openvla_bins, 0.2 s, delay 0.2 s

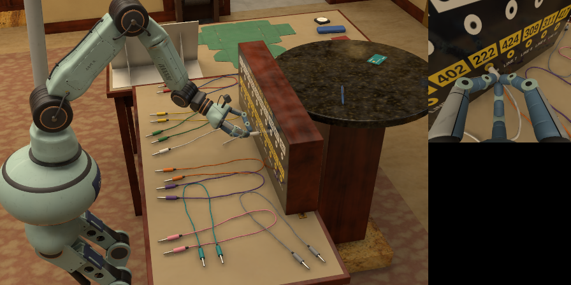R 110 -33 1720, 84 54 -2, -53 83 -19, 5, tips 0 -15 146, 8 3 145, -9 3 145. Base. Camera 1085, -4 -81 -58

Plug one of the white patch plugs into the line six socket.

130 128 128 128 128 128 0 128 128 128 128 128 128 128 128 128 128 128 128
